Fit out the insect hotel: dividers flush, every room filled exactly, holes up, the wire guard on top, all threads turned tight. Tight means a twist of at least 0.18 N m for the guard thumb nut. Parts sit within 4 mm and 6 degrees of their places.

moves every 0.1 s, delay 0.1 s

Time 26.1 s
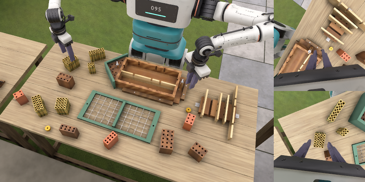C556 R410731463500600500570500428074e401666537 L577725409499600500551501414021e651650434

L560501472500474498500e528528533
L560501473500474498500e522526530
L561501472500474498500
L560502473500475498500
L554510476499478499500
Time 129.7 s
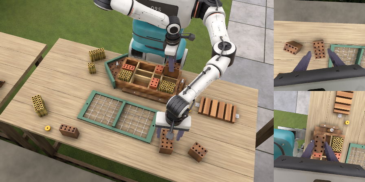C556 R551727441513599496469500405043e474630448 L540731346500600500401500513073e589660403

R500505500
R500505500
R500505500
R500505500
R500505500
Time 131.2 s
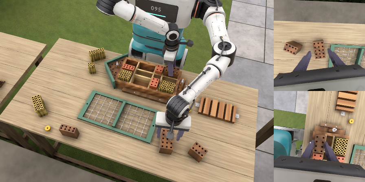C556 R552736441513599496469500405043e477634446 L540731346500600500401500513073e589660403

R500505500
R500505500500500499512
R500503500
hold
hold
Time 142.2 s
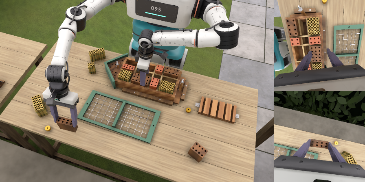C556 R428724357494596473403500524075e437660450 L514726422500600500477500403066e586640407

R519483511e482498512 L516500477500492500500
R533473519500501500500e478486517 L527499460500487500500
R544479526 L532499453500484500500
R551493530 L533500451500483500500
R553500531501501499500 L533500451500483500500
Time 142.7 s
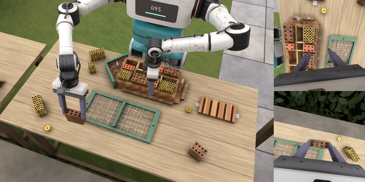C556 R443715366492596472403499525075e427655458 L527726404500600500498500400082e602642407

R554501532 L533500451500483500500e525503504
R554500533 L533500450499483499500
R554501533501501499500 L533499450499483499500
R554501532 L533500451500483500500
R554501532502501500500 L533501451500483500500
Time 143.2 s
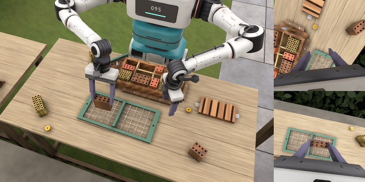C556 R472715384493596472404500527075e427653458 L545726376500600501531501405082e613646408

R554501532 L532500450499483499500e501505499
R554501532501501500500 L533500450499483499500e496503498
R553501531 L532500450499483500500
R553500531 L532500451499483500500
R553500531501501499500 L529502455499484499500
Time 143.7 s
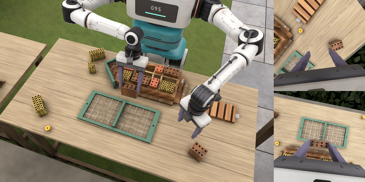C556 R502715402492596473404499528075e441649450 L565726349499600501560501420082e610651407

R552500531 L524504460499487499500
R552500531500501499500 L515510474499492499500
R552500531 L506515488499496500500
R552500531500501500500 L501510496
R550502529 L499503499
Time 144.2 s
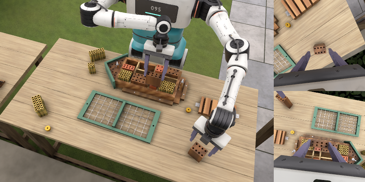C556 R531715420492596473405500530075e465646443 L575731335499600502573501432082e601658404

R539510523 L499500499499500499500
R527518516
R514522508
R506520503
R502512501
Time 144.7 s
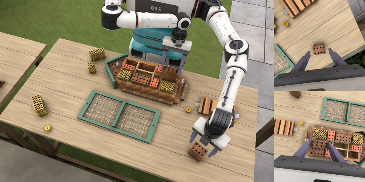C556 R547723429491596474405500531075e479650441 L574731334500600501573500432082e601658404

hold
hold
hold
R500501500
R500502500
R500503500
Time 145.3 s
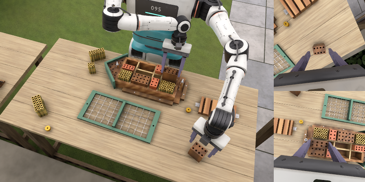C556 R548726429492596474405500531075e479651441 L574731334500600500573500432082e601658404

R500505500
R500506500
R500505500
R500505500
R500505500
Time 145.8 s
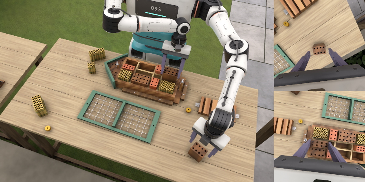C556 R548728429492596474405500530075e479652441 L574731334500600501573500432082e601658404

R500505500
R500505500
R500506500
R500506500
R500505500
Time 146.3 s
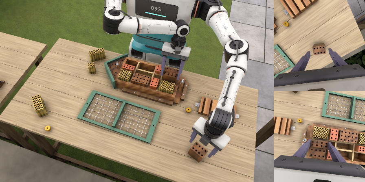C556 R548732429492596474405500531075e480654440 L574731334500600501573500432082e601658404

R500505500
R500505500
R500505500
R499505500
R499505500
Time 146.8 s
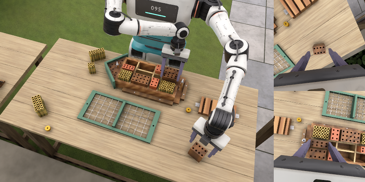C556 R548735429492596474405500531075e480655440 L574731334500600501573500432082e601658404

R500505500
R501505500
R500505500500500500512
R500504500
R500503500
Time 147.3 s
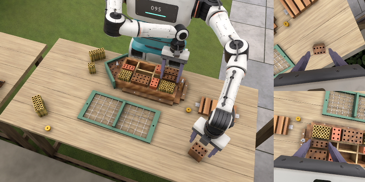C556 R547738429492596474405500531075e480657440 L574731334500600501573500432082e601658404

hold
hold
hold
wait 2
L500506500
L500513500
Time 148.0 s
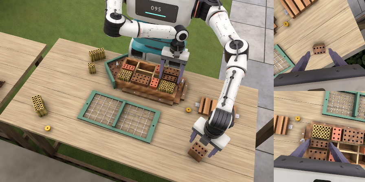C556 R548738429492596474405500531087e480657440 L574731334500600500573500432082e601658404

L500517500
L500517500
L500516500e500504501
L500513500500500501469
L500507500
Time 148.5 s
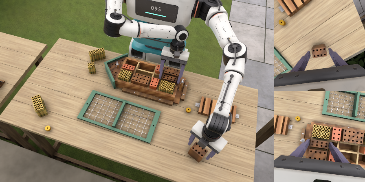C556 R547738429492596474405500531087e480656440 L574740334500600500573500432082e601662403

L500503500
hold
hold
hold
hold
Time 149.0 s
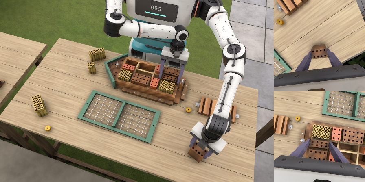C556 R548738429492596474405500531087e480656440 L574741334499600501573501432063e601662403

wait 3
R500489500 L500489500
R498478500 L500475501
R486472497500498500500 L498460504500502500500
R473471494500496500475 L494451509500506500500
R458481490500495500500 L485455522500514500500e516470508
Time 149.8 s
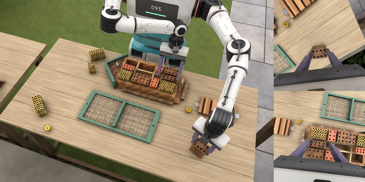C556 R541727428493596473404500528087e472650441 L573725336499600500571501429063e604654405

R448494488500493500500e444495510 L477466537500522500500e522472510
R443500487501492500500e439497515 L473480547501528500500e523480511
R441500487501492501500 L469492552501532500500
R441500487500492501500 L468500554501533500500
R441501486500493500500 L467501554501533500500
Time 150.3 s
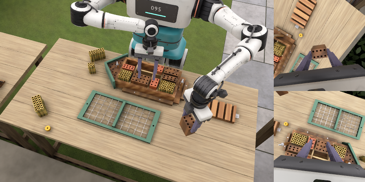C556 R510725420497596473401501513062e439650451 L558716361500600500524500403063e615644410

R440501486500493501500 L467500554501534500500e500494502
R440500486500492501500 L467500554501534500500e495493501
R441499486500492501500 L466500554501533500500e490494499
R441500487500492500500 L466500554501533500500e485495497
R441500487500492500500 L467501554501533500500e481496496
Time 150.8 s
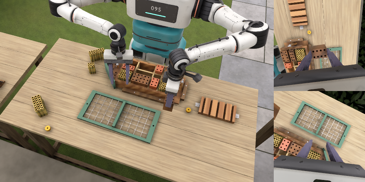C556 R477725412501596473400501498062e414654472 L539716391501600499461500408063e611640410

R441500487500492501500 L467501554501533501500e476496496
R441500486500492501500 L467500553501533501500e471496496
R441500486500492501500 L468500553501533500500e466496497
R441500487499492501500 L468500554501533500500e462497498
R441500487499492500500 L467500553501533500500e458498500
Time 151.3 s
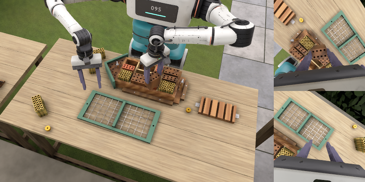C556 R444725404505596473402500482062e404658488 L521716421501600499413500450063e593638408

R441500486500491500500 L467500553501533501500e455498503
R441500486500491501500 L468500553501532501500
R441500486499492501500 L468499552500532501500
R441500487499492501500 L469501551500531500500
R441500487500492501500 L474508543501526500500
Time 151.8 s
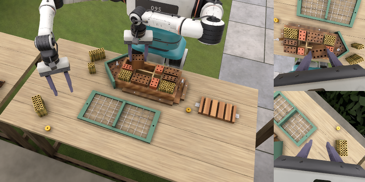C556 R411725397510596474406501467062e403661489 L502716450501600499401501511063e566638412

R442500486500492501500 L481516531501519501500e469508511
R451501488500493502500 L489518517501511501500
R461501490499495502500 L496517506
R468502492499496501500 L499515502501501501500
R478509494500497501500 L500509500
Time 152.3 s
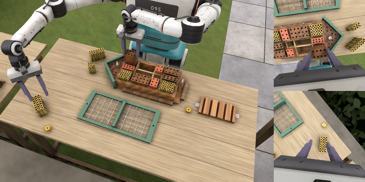C556 R386726391513596475410501456062e411663474 L496725459500600500405500531063e556643415

R488515497 L500502499500500500500
R494511499
R498503499500500501500
hold
R500500500 L501500500
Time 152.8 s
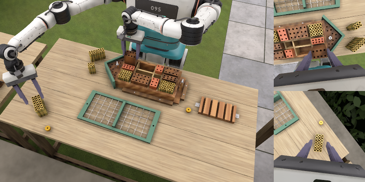C556 R383730390513596476411500454062e414665469 L496726459500600500405500531063e556643415

hold
L500501500
L501503499
L501505500
L500505500
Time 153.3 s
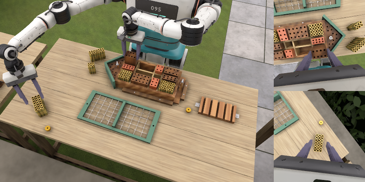C556 R383730390513596476411500455062e414665470 L497727459500600500405500531063e556644414

L500505500
L500505500
L500505500
L500505500
L500506500
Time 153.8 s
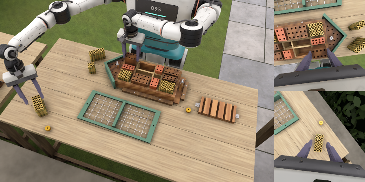C556 R383730390513596476411500455062e414665470 L497730459500600500405500531063e555645414

L500506500
L500505500
L500505500
L500505501
L500505500
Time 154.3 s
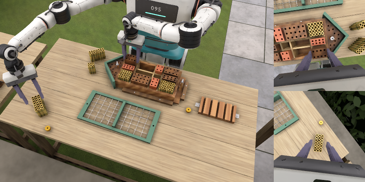C556 R383730390513596476411500455062e414665470 L497733459500600500405500531063e554647414

L500505500
L500505500
L500505500
L500505500e497500502
L500505500e497500502
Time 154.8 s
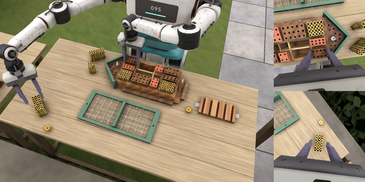C556 R383730390513596476411500455062e414665470 L497736459500600500405500531063e554648414

L500505500e498501501
L500505500500500500512
L500503500
L500502500
hold
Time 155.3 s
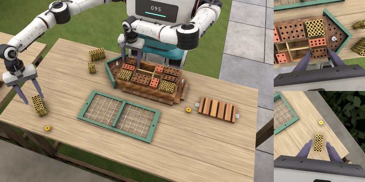C556 R383730390513596476411500455062e414665470 L497739459500600500405500531075e553649414

hold
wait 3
R500507500
R500514501
R501517501
R500516500
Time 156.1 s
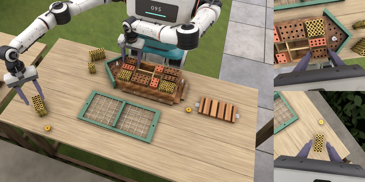C556 R383734390513596476411500454062e414667470 L497739459500600500405500531075e553649414

R500515500
R500513500499500500470
R500508500
R499503500500500500500
hold
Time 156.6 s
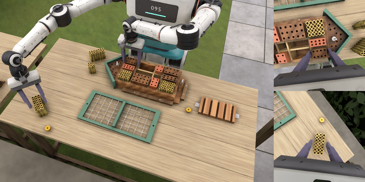C556 R383741390513596475411500455062e414670470 L497739459500600500405500531075e553649414

hold
R500500500
hold
hold
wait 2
R500489500 L500489500
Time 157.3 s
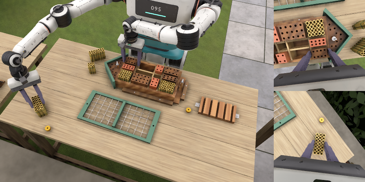C556 R383741390513596475411500454043e414670470 L497739459500600500405500531075e553649414

R500476500 L502477499
R501461501 L508465495
R504451502 L517459489
R515448506500497500500 L532466480e541481489
R528453511500495500500 L543478473e553487486
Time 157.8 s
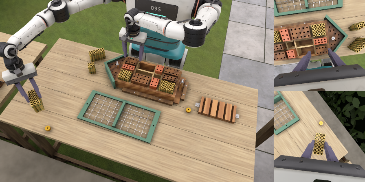C556 R384722391513596475411500454043e411660474 L502723455499600500405499531075e566640411

R539469517500494499500 L547489470e557498486
R547485521500492499500 L547498470e558503489
R552495523500491499500 L548502469e561506494
R556499525501491499500 L551501468e565508500
R559500525501490499500 L553500467e568510506
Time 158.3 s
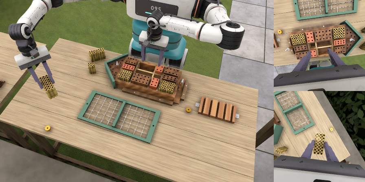C556 R408710402515596477418499442043e403657493 L529719439499600500405499531075e601642407

R560500525500490499500 L553500466e567512513
R559500526500490498500 L553501466e565514520
R559500526501490498500 L552501466e561517525
R559500525501490499500 L552501466e556516530
R559500525501490499500 L553501466
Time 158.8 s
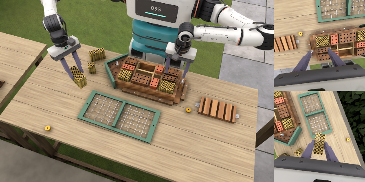C556 R440710416519596480430499428043e401657499 L558718421499600501405499531075e637650420

R559500525501490499500 L553500466499499499500
R559501525500490499500 L553500466
R559500525500490499500 L550501467
R559500525501490499500 L546501469
R559500525501490499500 L535504476
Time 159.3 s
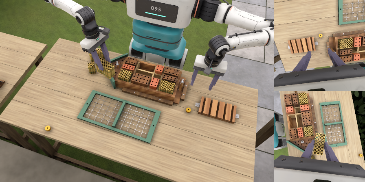C556 R472710431522596484445499417043e404654491 L587719403499600500405499530075e655659437

R559500525501490499500 L522509486
R558500526500490499500 L511508493
R558500526500490499500
R554504523501491498500
R547510520501492499500e530493464
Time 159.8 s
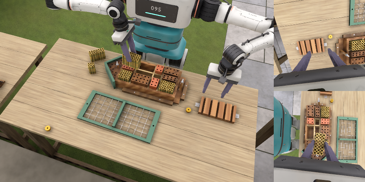C556 R504710446524596489462499408043e417649469 L595721398500600500405500530075e657661440

R535518515500494499500e525499472
R522525510500496499500e516508481
R511527505
R504524502
R501515501
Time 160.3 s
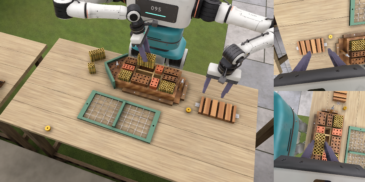C556 R518722452526596492469500405043e426653459 L595721398500600500405500530075e657661440

R500506500
hold
hold
hold
R500500500
R499502499
